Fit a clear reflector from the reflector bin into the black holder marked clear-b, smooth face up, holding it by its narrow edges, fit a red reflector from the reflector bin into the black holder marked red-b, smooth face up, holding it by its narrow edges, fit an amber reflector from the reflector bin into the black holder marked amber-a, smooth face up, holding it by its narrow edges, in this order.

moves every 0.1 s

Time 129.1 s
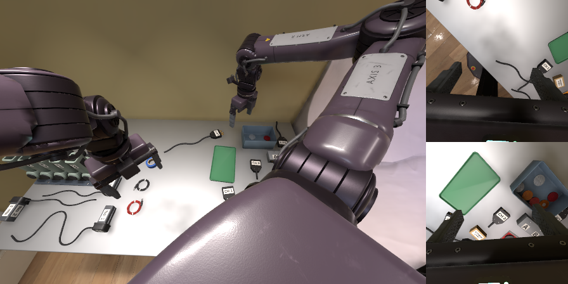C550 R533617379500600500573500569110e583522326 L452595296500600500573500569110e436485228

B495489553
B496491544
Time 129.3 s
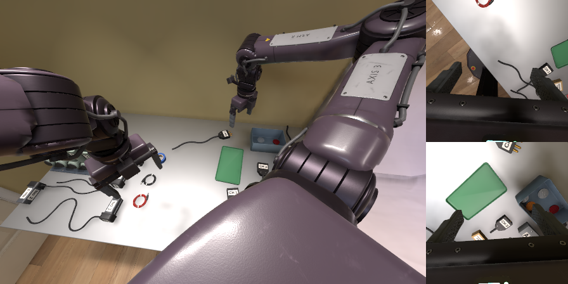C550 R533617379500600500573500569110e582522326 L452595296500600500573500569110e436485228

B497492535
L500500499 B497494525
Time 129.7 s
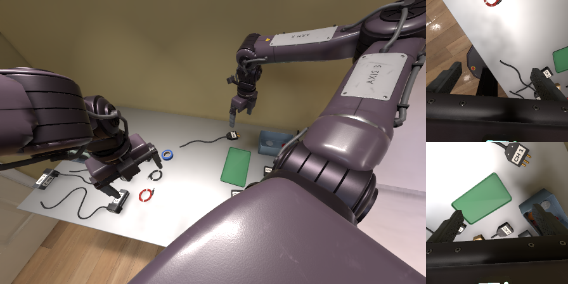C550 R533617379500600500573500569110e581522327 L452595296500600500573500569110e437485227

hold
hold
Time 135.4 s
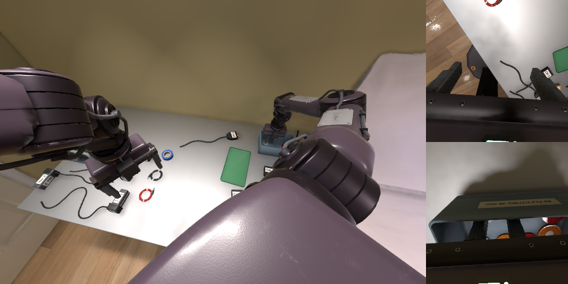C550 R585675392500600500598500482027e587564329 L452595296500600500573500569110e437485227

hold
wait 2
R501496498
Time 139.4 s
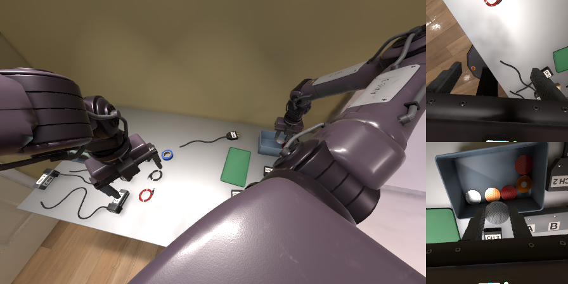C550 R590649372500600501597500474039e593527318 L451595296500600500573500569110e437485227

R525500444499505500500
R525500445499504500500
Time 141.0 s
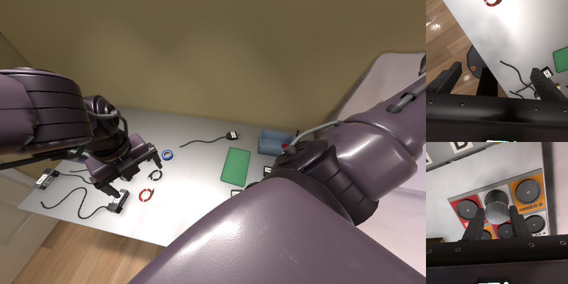C550 R615664316499600500591500458039e598520306 L451595296500600500573500569110e437485228

R498524497492500503500
R498522498494500502500
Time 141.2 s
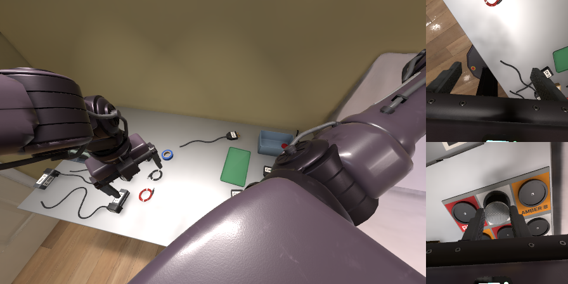C550 R615670316497600493591500458039e599526310 L451595296500600500573500569110e437485228

R500514499
R500508499500500500500
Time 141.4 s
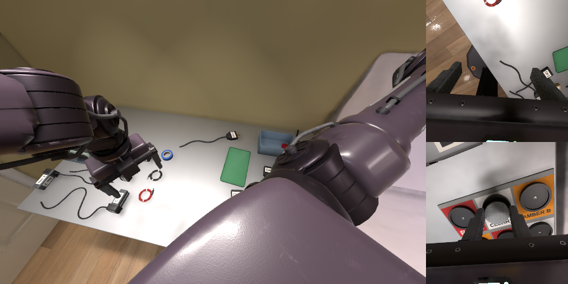C550 R615673315497600492591500458039e599529311 L451595296500600500573500569110e436485227

R500504499
R501501500
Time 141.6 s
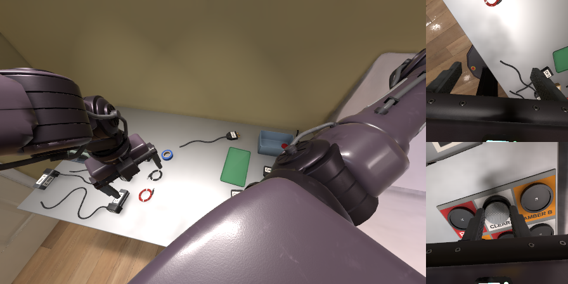C550 R615674316497600492591500458039e599531312 L451595296500600500573500569110e436485227

R501500501501500500500
R500501500505500498500
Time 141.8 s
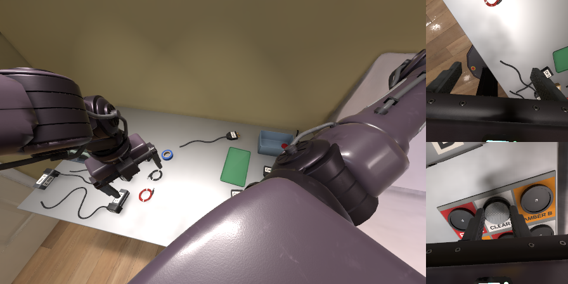C550 R615674316497600494591500458039e599531312 L451595296500600500573500569110e437485227

R500502499509500496500
R500500498507500497500
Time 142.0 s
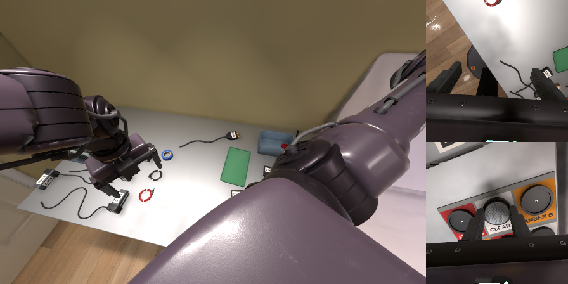C550 R615675316500600501591500458039e599531311 L451595296500600500573500569110e437485227

R500500498503500499500
hold
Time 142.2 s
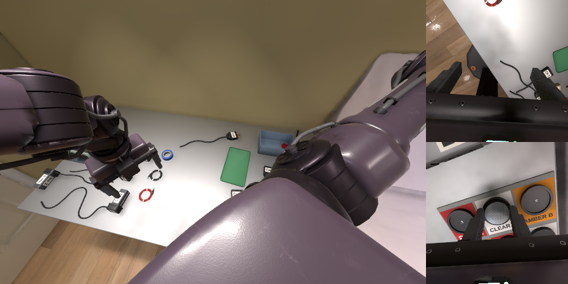C550 R615675316501600502591500458039e599530311 L451595296500600500573500569110e437485228

hold
R500500499500500500510
R500500499500500500508
hold
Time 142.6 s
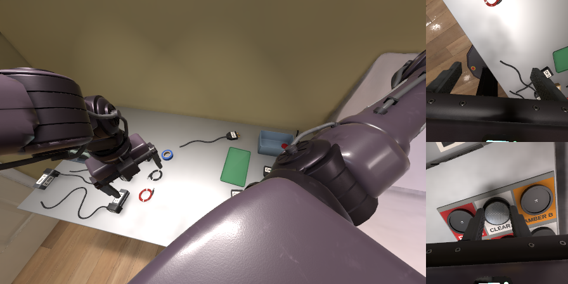C550 R615675316501600502591500458039e599530311 L451595296500600500573500569110e437485228

hold
hold
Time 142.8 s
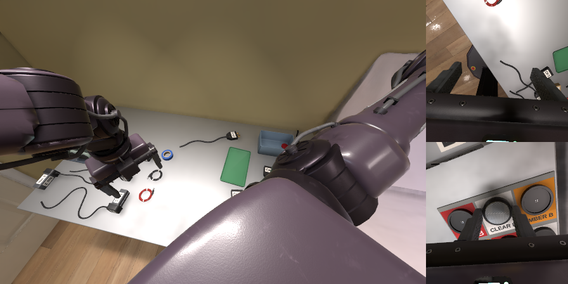C550 R615674316501600502591500458047e599530311 L451595296500600500573500569110e437485228

hold
R500496499
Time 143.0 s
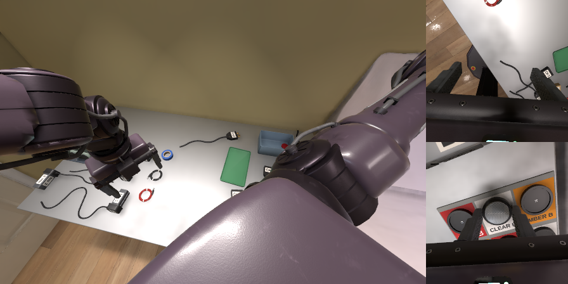C550 R615674316501600502591500458047e599530311 L451595296500600500573500569110e437485228

R500488499
R498478506500502500467
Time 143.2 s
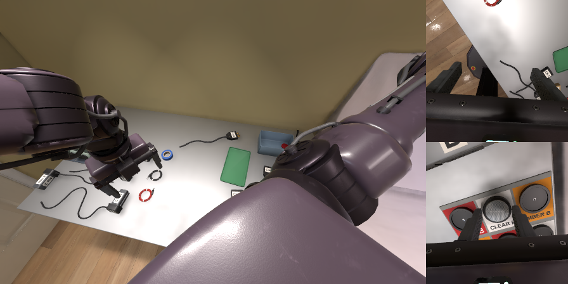C550 R615671316501600502591500458040e599528310 L451595296500600500573500569110e436485227

R496468517500504500500
R494462529500505500500
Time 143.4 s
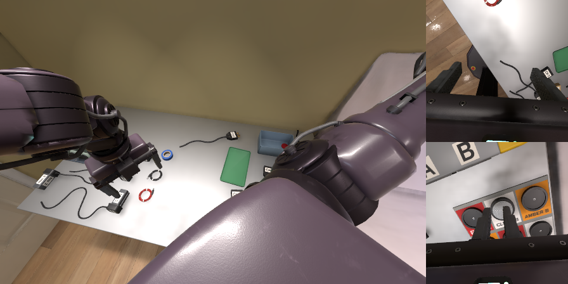C550 R614663322501600502589500454013e598522307 L451595296500600500573500569110e436485227

R492463537500506500500
R490471545500507501500
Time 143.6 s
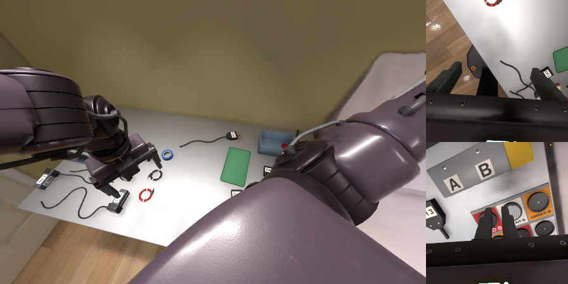C550 R612656331501600502587500450014e597516304 L451595296500600500573500569110e437485228

R490484551499508501500
R490493554499508500500
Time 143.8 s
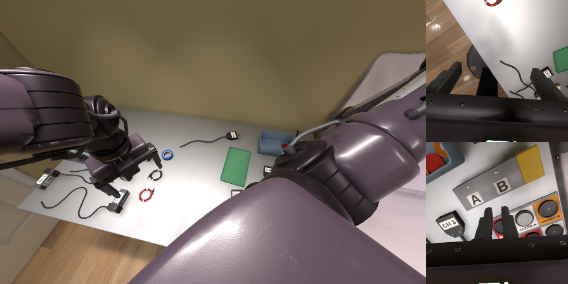C550 R610653343501600501583500445014e597516305 L451595296500600500573500569110e437485228

R489498556500507500500
R488499556500507500500
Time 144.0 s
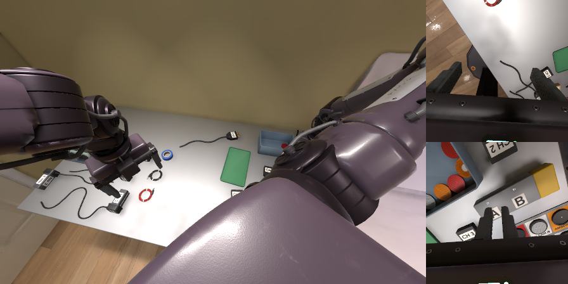C550 R607653356501600501580500440014e596520309 L451595296500600500573500569110e437485227

R488499556500507500500
R490499549500506500500
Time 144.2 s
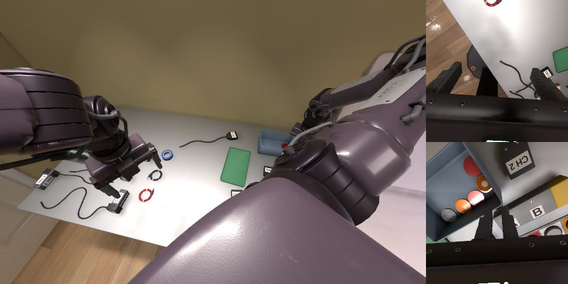C550 R605653368500600500577500436014e596526313 L451595296500600500573500569110e437485227

R492499536500505500500
R495499521500503500500
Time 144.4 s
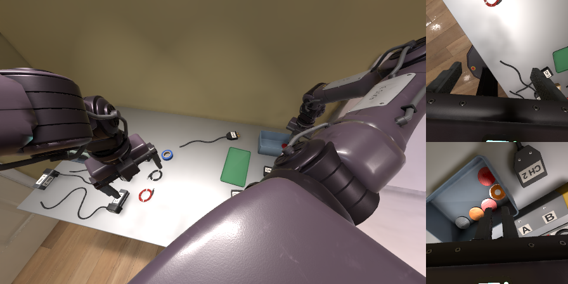C550 R603653375500600500575500433014e595531317 L451595296500600500573500569110e437485227

R499499508
R500498500501500500500
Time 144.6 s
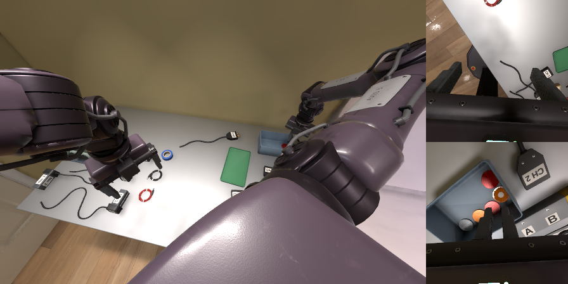C550 R604653376500600500574500433014e595533318 L451595296500600500573500569110e437485227

hold
R500499499
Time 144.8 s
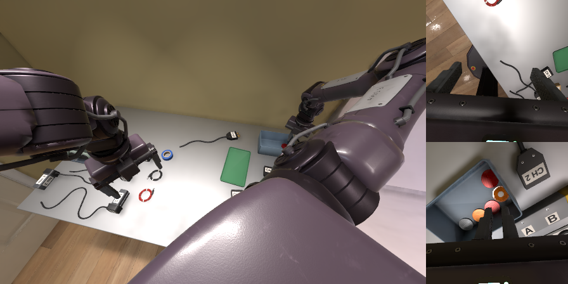C550 R603653376500600500574500433014e595532318 L451595296500600500573500569110e437485227

R500507499
R500521498
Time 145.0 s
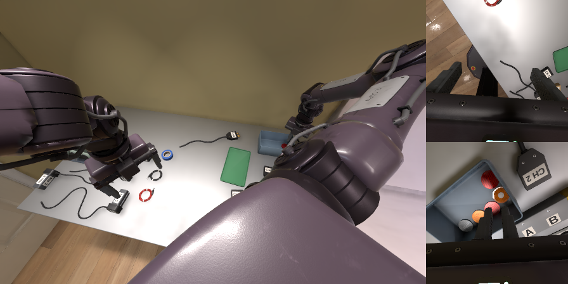C550 R603654377500600500574500433014e595533319 L451595296500600500573500569110e437485227

R500531497
R501534498
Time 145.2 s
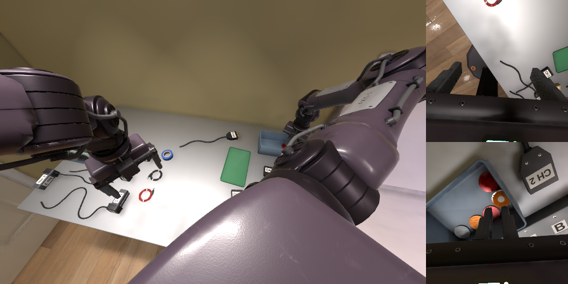C550 R603663376500600500574500433014e594538321 L451595296500600500573500569110e437485227

R500532499
R500526498
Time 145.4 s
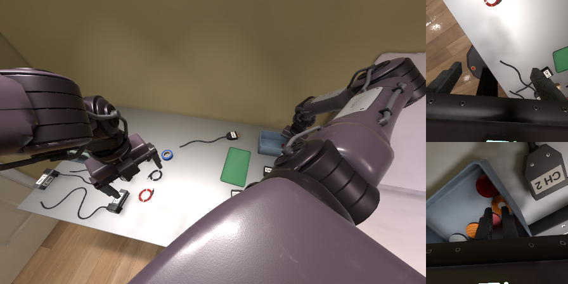C550 R603670376500600500574500433014e593544323 L451595296500600500573500569110e436485227

R500518498
R500512498
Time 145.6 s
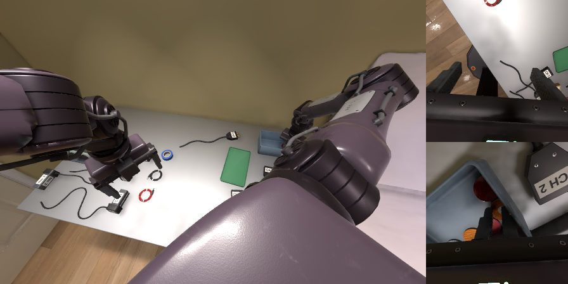C550 R603674376500600500574500433014e593547324 L451595296500600500573500569110e437485227

R500507499
R500503499
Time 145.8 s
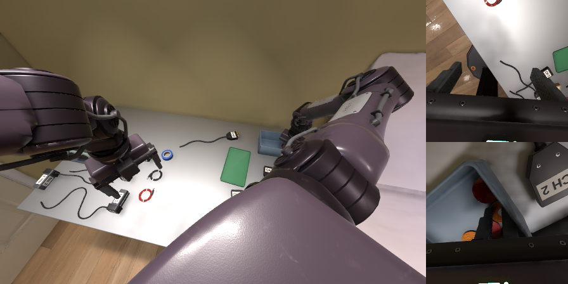C550 R604675376500600500574500433014e592549325 L451595296500600500573500569110e437485227

R500501500
R500501502
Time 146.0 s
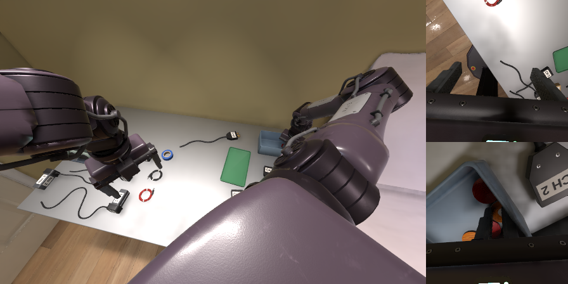C550 R604675377500600500574500433014e592549325 L451595296500600500573500569110e437485227

R500501505
R501501506
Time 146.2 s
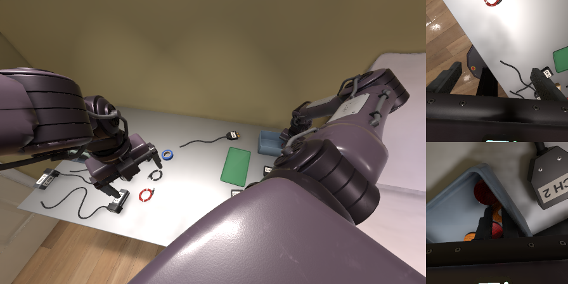C550 R604675378500600500574500433014e592550325 L451595296500600500573500569110e437485227

R501501506
R500501506
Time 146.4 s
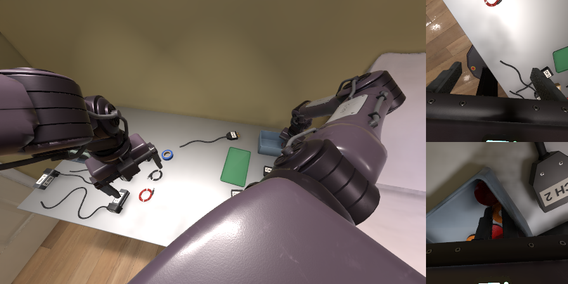C550 R604675380500600500574500433014e592551326 L451595296500600500573500569110e437485227

R500501504
hold
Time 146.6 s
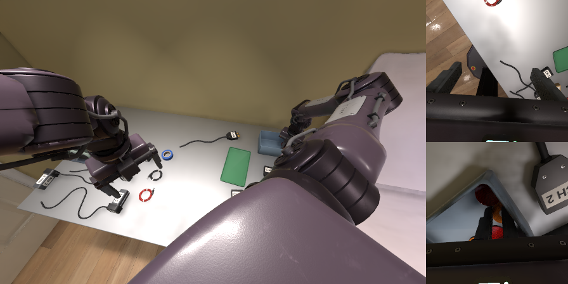C550 R604675380500600500574500433014e591552326 L451595296500600500573500569110e437485227

R500498500
R499494499
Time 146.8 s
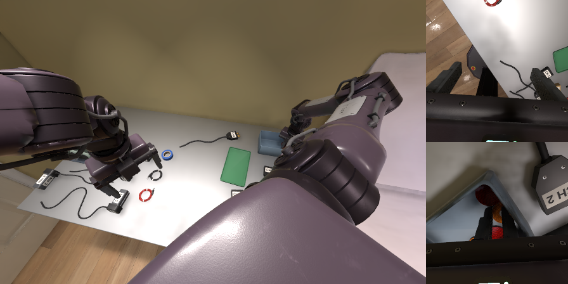C550 R604675380500600500574500433014e591552326 L451595296500600500573500569110e437485227

R495491496499501501516
R489491490496503504500
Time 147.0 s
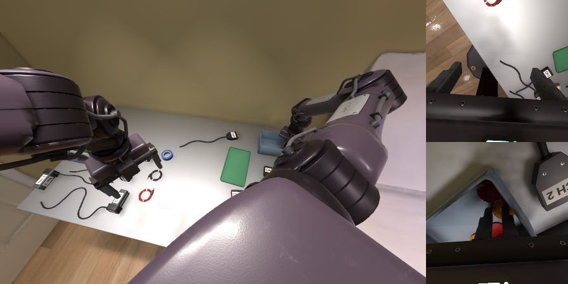C550 R603673379499600498574500432014e591551325 L451595296500600500573500569110e437485227

R485494486496503504531
R484498486498502502500
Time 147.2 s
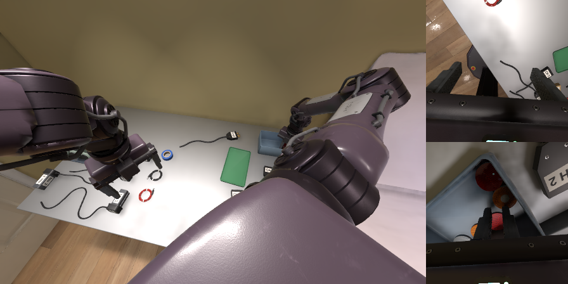C550 R599673376496600496572500431023e592549325 L451595296500600500573500569110e437485227

R488499489
hold
